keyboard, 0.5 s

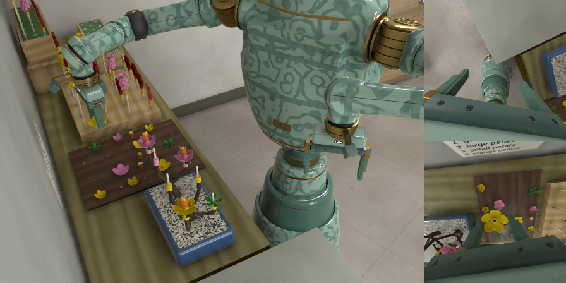R -375 696 985, 0 100 0, -55 0 83, 52. L 246 688 719, 1 100 0, -97 1 24, 110. Base. Camera 949, -4 63 78, 100 6 0

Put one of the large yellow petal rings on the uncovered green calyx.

R> d85 r51 s68 e2 x3
